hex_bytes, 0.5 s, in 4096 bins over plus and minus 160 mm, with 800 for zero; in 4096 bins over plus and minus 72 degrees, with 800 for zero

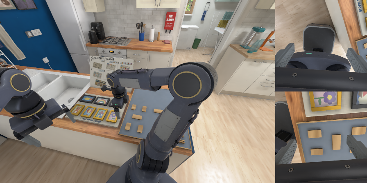R -96 485 377, 0 100 0, 20 0 98, 106. L -308 364 181, 0 100 0, 64 0 77, 110. Base. Head -50 42. Camera 645, 0 67 74, 100 0 0

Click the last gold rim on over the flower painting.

7EE7F77F5800800800097805802802800800800000800800800800800
